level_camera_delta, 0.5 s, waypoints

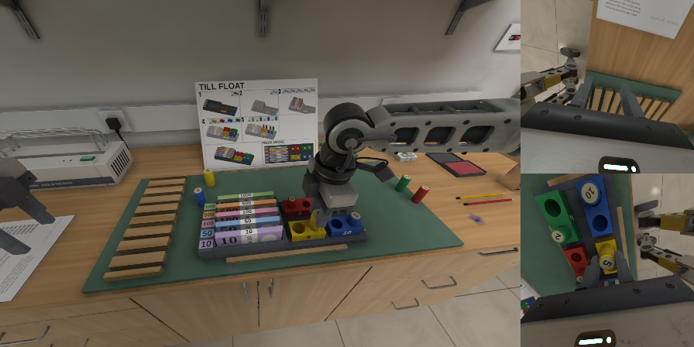R 128 338 256, 0 100 0, 12 0 -99, 27. L -399 290 183, 0 100 0, -12 0 99, 48. Base. Camera 436, 0 65 76, 100 0 0

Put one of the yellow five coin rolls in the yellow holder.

R500523500500501501515 L501500500500500500500 B499500500
